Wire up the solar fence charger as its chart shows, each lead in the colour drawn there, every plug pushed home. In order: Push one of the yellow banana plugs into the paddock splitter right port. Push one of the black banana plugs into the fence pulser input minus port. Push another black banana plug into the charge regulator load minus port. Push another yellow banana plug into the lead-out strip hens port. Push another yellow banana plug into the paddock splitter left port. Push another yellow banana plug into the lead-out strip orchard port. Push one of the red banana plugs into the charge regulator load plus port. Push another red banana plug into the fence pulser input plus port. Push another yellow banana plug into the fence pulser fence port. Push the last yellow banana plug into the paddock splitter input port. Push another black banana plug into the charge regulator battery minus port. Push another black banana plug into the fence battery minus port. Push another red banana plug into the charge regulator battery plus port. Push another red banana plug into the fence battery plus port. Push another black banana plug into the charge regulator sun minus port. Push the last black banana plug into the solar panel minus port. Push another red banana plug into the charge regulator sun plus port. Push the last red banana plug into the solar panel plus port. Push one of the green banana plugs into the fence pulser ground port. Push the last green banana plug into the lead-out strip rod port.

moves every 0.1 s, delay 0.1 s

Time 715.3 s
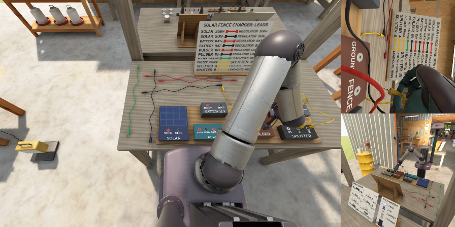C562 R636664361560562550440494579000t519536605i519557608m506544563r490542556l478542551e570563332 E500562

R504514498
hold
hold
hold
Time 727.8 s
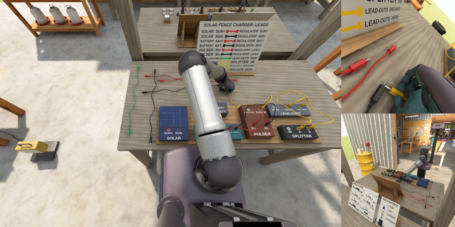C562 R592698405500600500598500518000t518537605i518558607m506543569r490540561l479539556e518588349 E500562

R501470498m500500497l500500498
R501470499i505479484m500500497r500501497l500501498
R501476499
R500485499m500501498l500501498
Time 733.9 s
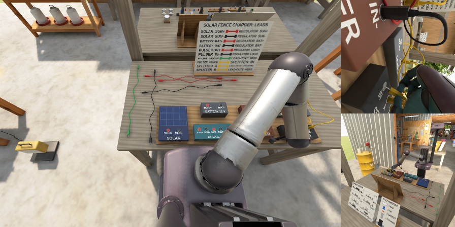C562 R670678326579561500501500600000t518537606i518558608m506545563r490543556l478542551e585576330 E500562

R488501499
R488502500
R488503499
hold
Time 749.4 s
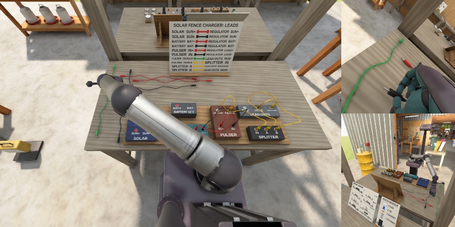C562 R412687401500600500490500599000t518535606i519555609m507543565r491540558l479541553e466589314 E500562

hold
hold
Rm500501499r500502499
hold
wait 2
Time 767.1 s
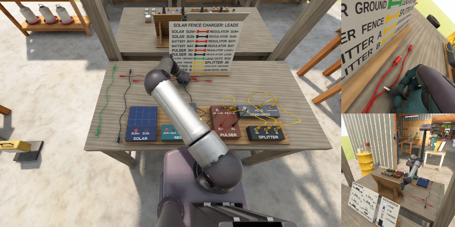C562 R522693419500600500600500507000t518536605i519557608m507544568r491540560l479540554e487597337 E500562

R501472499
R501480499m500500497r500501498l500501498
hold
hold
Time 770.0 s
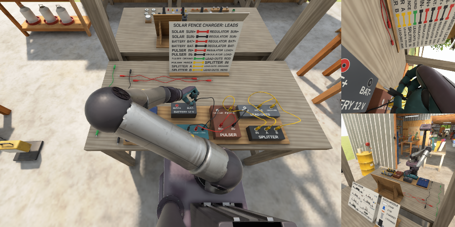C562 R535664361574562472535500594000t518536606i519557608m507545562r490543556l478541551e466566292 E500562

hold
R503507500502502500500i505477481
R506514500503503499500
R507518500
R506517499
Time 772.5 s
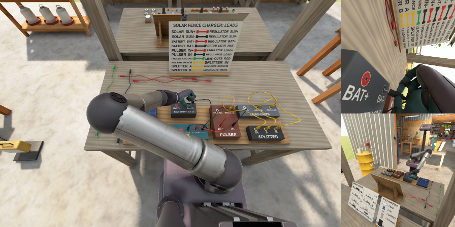C562 R531672362574562472538497593000t516536606i518557608m507545562r490543556l478541551e462574294 E500562

R494503502
hold
hold
Rt506523485i506478480
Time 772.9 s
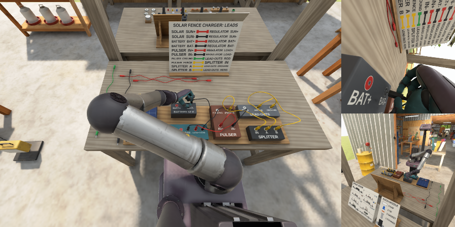C562 R531673363574561472538497593001t516535607i518557608m507545562r490543556l478541551e462574294 E500562

hold
R496501500
R494501501
R495502500
R497504500
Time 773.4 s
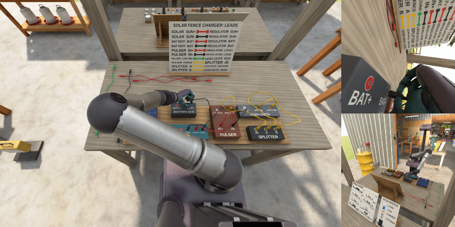C562 R530673363574561472538497593001t516535607i518557608m507545562r490543556l478541551e462575294 E500562

R499505498
R500507498
R500508497
R500509497t507523484i505478482
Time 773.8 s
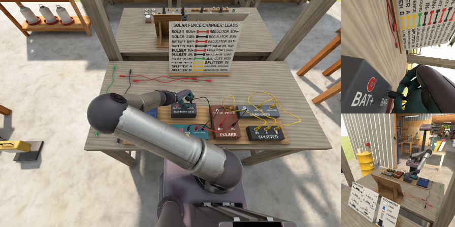C562 R530674363574562472537497593001t515535607i519557607m507545562r490543556l478541551e462575295 E500562

R499509496
R500509496t505524482i505479485
R500508496
hold
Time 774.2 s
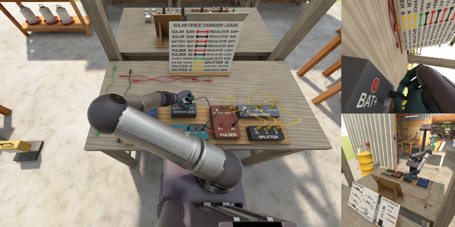C562 R530675363573562473537497593001t515535606i518558607m507545562r490543556l478541551e461576295 E500562

hold
Rt506524483i505476484
R500505497
hold
Rt506523484
R500504497t505517489i504482489m500499503r500499502l500500501
R501502497t504503497i501497497m500498507r500499504l500499503
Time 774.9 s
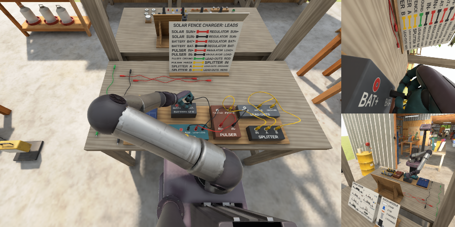C562 R530675363573562473537497593000t515536606i518558607m507545562r490543556l478541551e461576295 E500562

R501501496t503492500i499507500m500500508r500497507l501498507
R501499497t503490501i499509501m499501507r500498508l500499504
R502497497t501490502i499509501m499500506r500499507
Rt500496501i499504501m500500502l500500502
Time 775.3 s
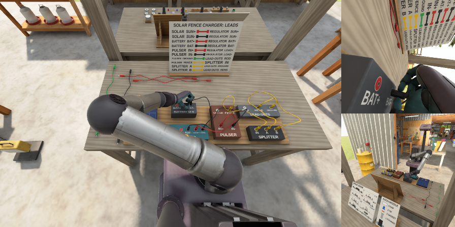C562 R530675362573562473537497593012t518528606i518566608m506544572r490540564l478540557e462576294 E500562

Rm500500502r500501503
Ri500499500m500500501
hold
Rm500500501l501500501
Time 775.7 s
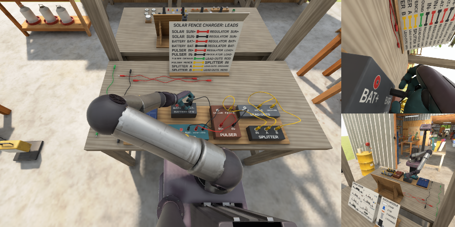C562 R530675362573562473537497593015t518526607i517568608m506544574r490540568l478540559e462576294 E500562

hold
Rr499500500
R500496500t500501500i500499500r500500499
R494491502r500500499
R490482504500500500500r500500499
R488473505
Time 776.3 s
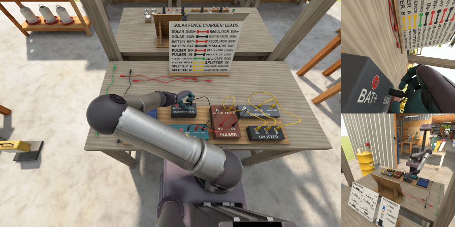C562 R529673362574562472537497593014t518527607i517567608m506544574r490540567l479540559e462573293 E500562

R489460505501499501500
R489447506501499503500
R480446513502498506500
R465458526502497508500
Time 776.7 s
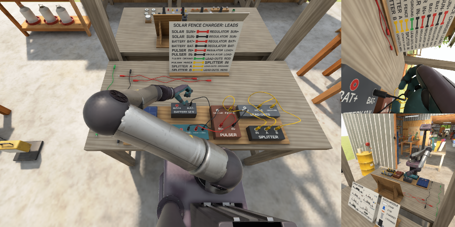C562 R525659365573564474536497593013t518527607i517567608m506544574r490540567l479540559e469561288 E500562

R451474538503496510500
R443486544504495512500
R441492546504494514500
R441495545505493516500
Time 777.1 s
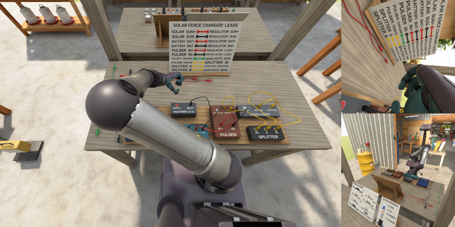C562 R508651378565573480532498595013t518527607i517567608m506544574r490540567l479540559e473557292 E500562

R441496546505492519500
R442497546505491521500
R442497546504491522500
R442498546504491523500
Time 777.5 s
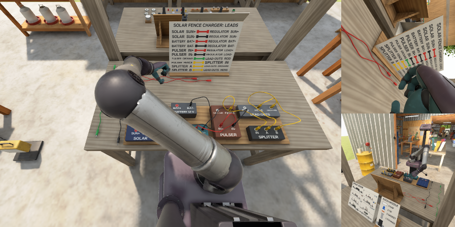C562 R487650394550586489523499597013t518527607i517567608m506544574r490540567l479540559e476558299 E500562

R442500546504491523500
R442504546503491523500
R443512545503491521500
R446522544502492519500
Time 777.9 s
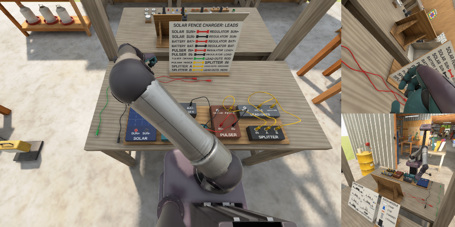C562 R466651411527596496514500599013t518527607i517567608m506544574r490540567l479540559e479563311 E500562

R452536538502494517500
R461550531501495515500
R474560521501496513500
R487563511501496510500
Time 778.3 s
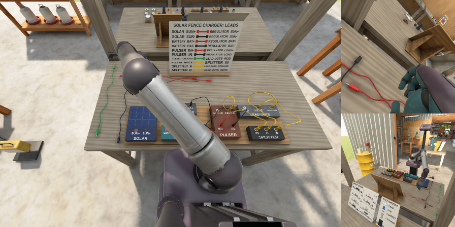C562 R449664424509600499506500600013t518527607i517567608m506544574r490540567l479540559e480577323 E500562

R496555504501497508500
R500541500
R501525498500499504500
R501512498
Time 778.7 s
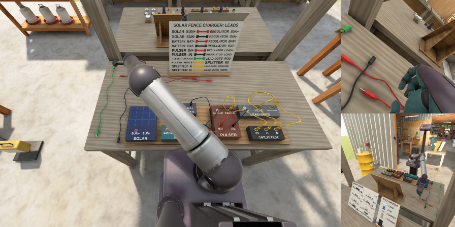C562 R447682426501600500503500600013t518527607i517567608m506544574r490540567l479540559e479585327 E500562

hold
hold
hold
hold
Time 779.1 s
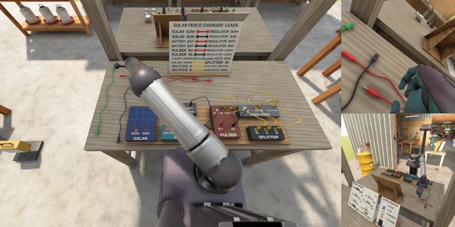C562 R447684426499600500503500600013t518527607i517567608m506544574r490540567l479540559e479586328 E500562

R497502499
R492507499
R484515499
R479523500501499499500
R481530500
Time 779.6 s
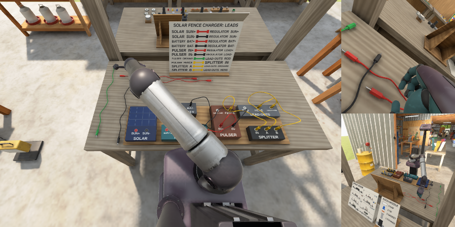C562 R443687426500600500503500600013t518527607i517567608m506544574r490540567l479540559e478592328 E500562

R487532499
R494526499
R498517499
R500508499
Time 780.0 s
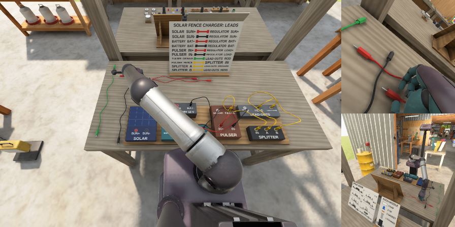C562 R439697426501600500502500600013t518527607i517567608m506544574r490540567l479540559e476602329 E500562

hold
Rt500500499
hold
hold
Rt500504500i501496500
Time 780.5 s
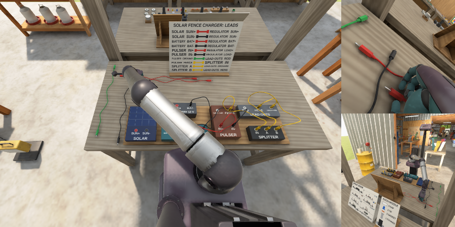C562 R438698426500600501502499600013t518527606i517566607m506544574r490540567l479540559e476602329 E500562

hold
Ri500496501
R502501498t500503501i500496501
Ri500496501
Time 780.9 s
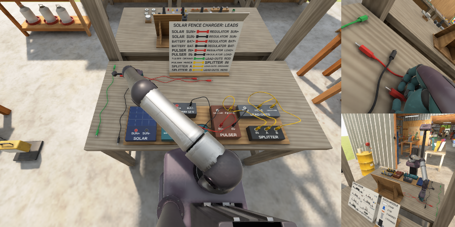C562 R438698426500600501502499600007t517531606i518562607m506544574r490540567l479540559e476602329 E500562

Rt500503500i500496500
Rt500503500i500495500
Rt500499500i500499500
Rt501508496i502492496m500500498r500500498l500500499
Rt502517490i503484490m500500497r500500497l500500497
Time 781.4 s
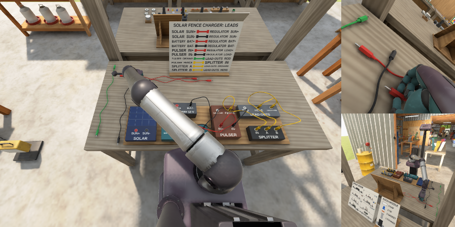C562 R438698426500600501502499600004t517533607i518559608m506544574r490540567l479540559e476602329 E500562

Rt503523485i504479485m500500497r500500497
Rm500500497r500500497l501500498
R501498498t503522486i503479485m500500497r500500497l501500498
R502492498t503522487i504478485m500500497r500500497l500500498
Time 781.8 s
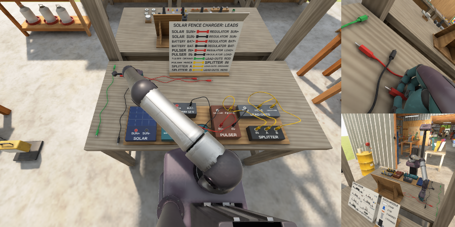C562 R438698426500600501502499600000t517536604i519558607m506544570r490540563l479540556e476602329 E500562

R502483498m500500497r500500497l500500498
R501472499t504521486m500500497r500500497l500500498
R501468499
R501471499i505478482m500500497r500501497l500501498
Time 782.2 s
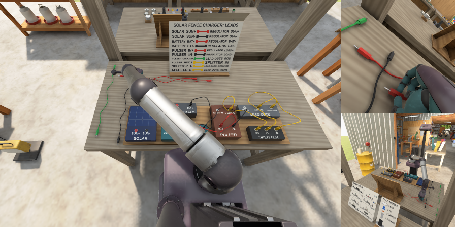C562 R439692426500600500502500600000t517536605i519557608m506544566r490540559l479540553e476596328 E500562

R501480499
R501488499
Rm500501498r500501499l500501499
hold
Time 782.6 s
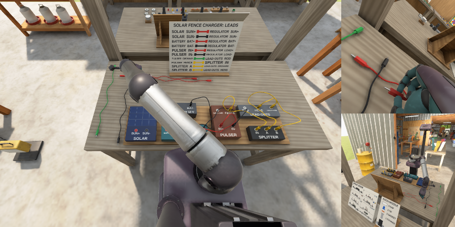C562 R439686426500600500502500600000t517536605i519557608m506544564r490541557l478541552e477593328 E500562

hold
R502491494500500499500r499502499
R504482488500500498500
R506464477500501495500
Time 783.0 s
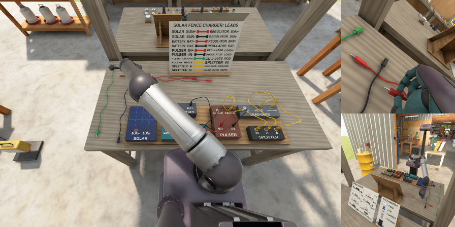C562 R439685425501600500502500600000t517536605i519557608m506545562r490543556l478542551e476590326 E500562

R509451466500501492500
R510442455500502489500
R513441447500503486500
R515447439499504483500
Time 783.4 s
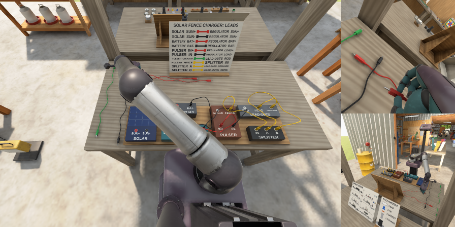C562 R442669414510599500503499600000t517536605i519557608m506545562r490543556l478542551e473573313 E500562

R517454434499504479500
R517464428498505476500
R518473425498505474500
R519482422498506473500
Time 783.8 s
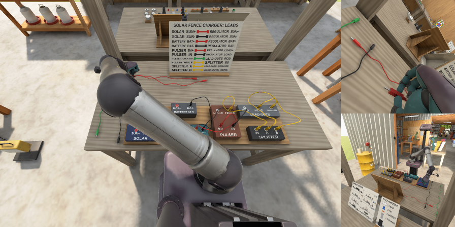C562 R448654392533594498508499600000t517536605i519557608m506545562r490543556l478542551e469563293 E500562

R520489421498506472500
R522495421498506473500
R525498422497505474500
R531500424497505477500
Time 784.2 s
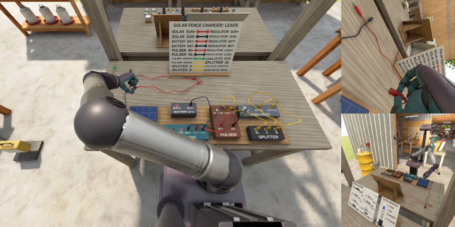C562 R455650366559580493514498599000t517536605i519557608m506545562r490543556l478542551e466561276 E500562

R538501427497505480500
R548501434498504483500
R557501442498503486500
R567501455498503489500
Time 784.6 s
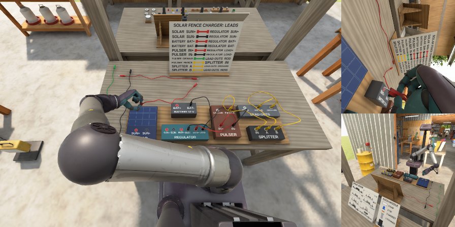C562 R468650342575565488518498598000t517536605i519557608m506545562r490543556l478542551e468558263 E500562

R574501468498502492500
R579503478t504521487e519480491
R581507483e520479501
R579517486e511488505
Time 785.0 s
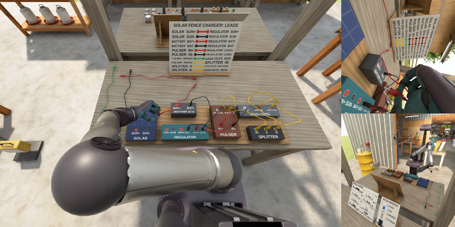C562 R493651331580558485520498598000t517536606i519557608m506545562r490543556l478542551e475551259 E500562

R573527488
R558536490
R541540493
R523536496
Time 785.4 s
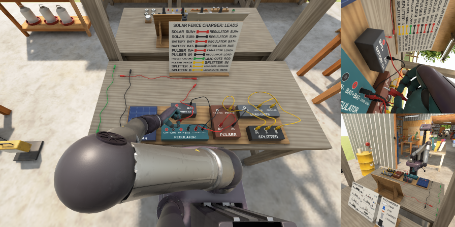C562 R516660326580558485520498598000t517536606i519557608m506545562r490543556l478542551e471555261 E500562

R511528498
R504516499
hold
R501502500i505478481
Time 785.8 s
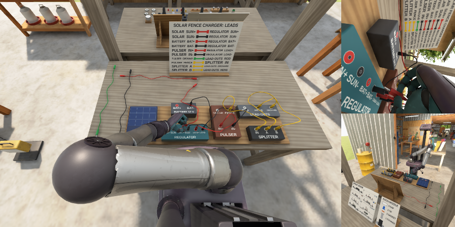C562 R520669326580557485520498598000t517536606i519557608m506545562r490543556l478542551e465562262 E500562

hold
hold
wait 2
R503506501
R505513502
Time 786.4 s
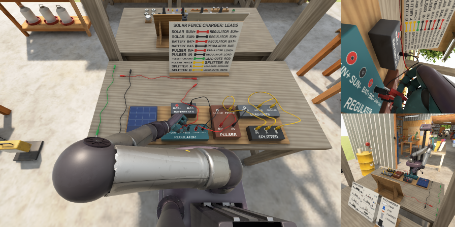C562 R520670326580558485520498598000t517536605i519557608m506545562r490543556l478542551e465562262 E500562

R506517502
R505518501
R504514501
R502511500
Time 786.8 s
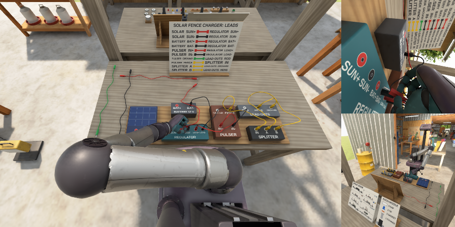C562 R522676326580558485520498598000t517536605i519557608m506545562r490543556l478542551e461568263 E500562

R501506500
R500504500
hold
Rt505521488
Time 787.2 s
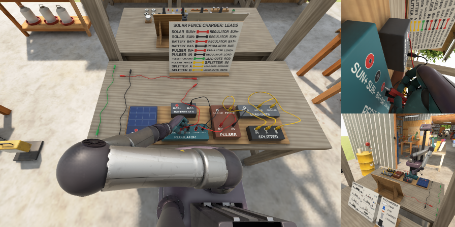C562 R522677327580558485520498598000t517536605i519557608m506545562r490543556l478542551e460570264 E500562

R500501500500500500500
hold
hold
R499501500
R497501499
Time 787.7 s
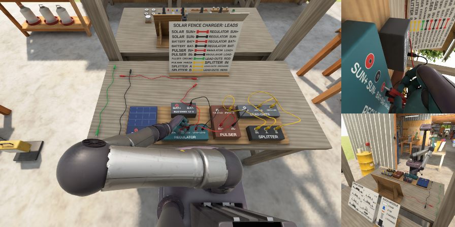C562 R522677327580558485520498598000t517536606i519557608m506545562r490543556l478542551e460570264 E500562

R495501498
R494501498
R495501498
R495501498
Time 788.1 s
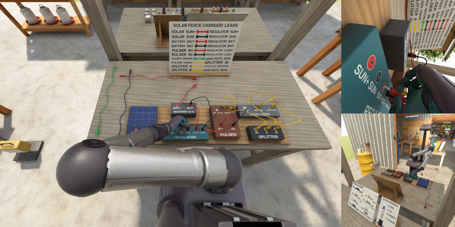C562 R520677326580558485520498598000t518536606i519557608m506545562r490543556l478542551e460570263 E500562

R494501499
R492501500
R491502502
R490502503
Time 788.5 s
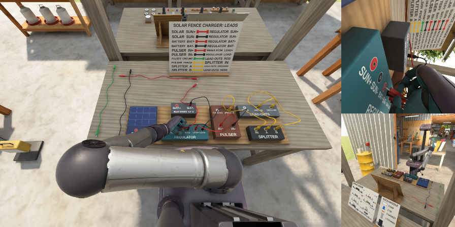C562 R518677326581557485520497598000t518536606i519557608m506545562r490543556l478542551e460569264 E500562

R490503503
R490504503
hold
hold
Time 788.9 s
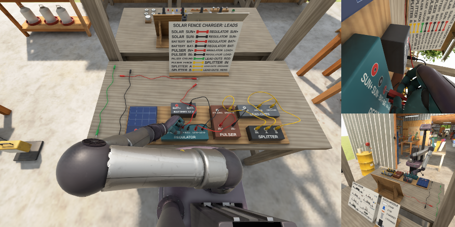C562 R516678327581557485520497598000t517535607i518557608m506545562r490543556l478542551e460570264 E500562

hold
Rt506523485i506478481
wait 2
R496501500
R495501500
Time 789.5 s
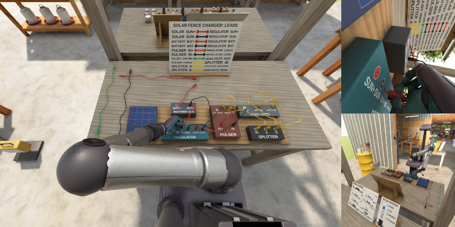C562 R516678327581557485520498598001t517535607i518557608m506545562r490543556l478542551e460570264 E500562

R496503500
R498504499
R500506499
R501508498
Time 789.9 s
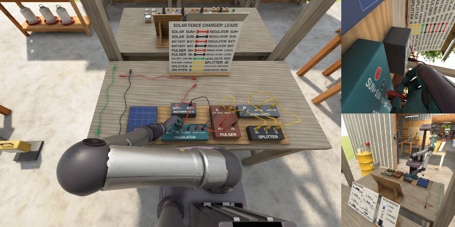C562 R515678327581557485520497598001t517535608i519557607m506545562r490543556l478542551e459571264 E500562

R500509498
R500509497
R500508497
R499507497
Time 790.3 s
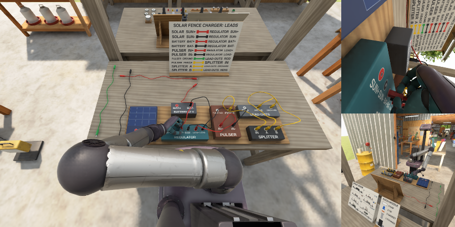C562 R516680327581557485520497598001t517535607i519557607m506545562r490543556l478542551e459572264 E500562

R499507497t504524482i505479485
R499507497
hold
hold
